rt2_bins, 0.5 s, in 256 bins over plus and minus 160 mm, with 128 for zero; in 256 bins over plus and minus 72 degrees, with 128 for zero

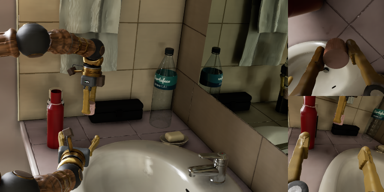R 496 231 133, 18 98 0, 98 -18 -3, 95. L 541 428 149, -3 -9 -100, 40 91 -9, 40. Camera 403 -939 790, 22 90 -39, 98 -19 10

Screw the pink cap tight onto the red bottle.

0 128 128 128 128 128 128 14 77 127 195 123 136 181 178
